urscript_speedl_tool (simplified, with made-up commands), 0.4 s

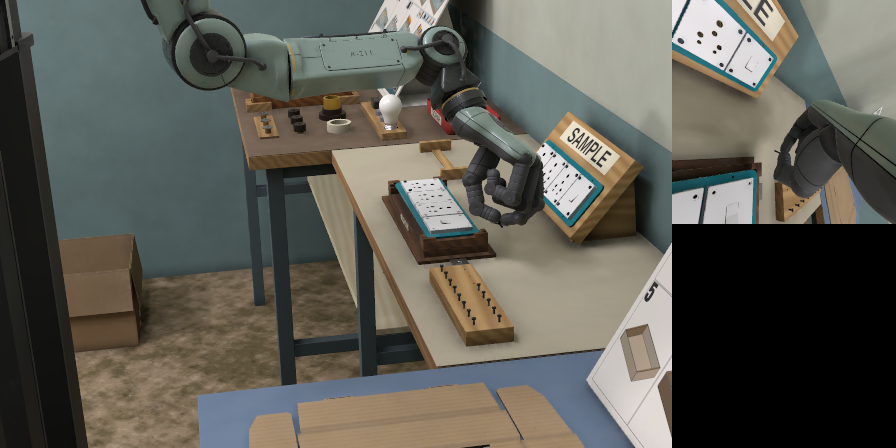R 205 562 1444, -19 92 -36, 88 0 -47, 0, tips 22 46 129, 25 64 131, 8 52 83, -14 49 74. Base. Camera 619, -2 36 93, 100 4 0

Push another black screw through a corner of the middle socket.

speedl(in_tool([0.005, -0.038, 0.007, -0.63, -0.64, -1.00]), a=5)
rq_move(255)
set_thumb([0.000, 0.000, 0.000])
set_index([0.000, 0.000, 0.000])
set_middle([0.000, 0.000, 0.000])
set_ring([0.000, 0.000, 0.000])
set_base([0.000, 0.000, 0.000])
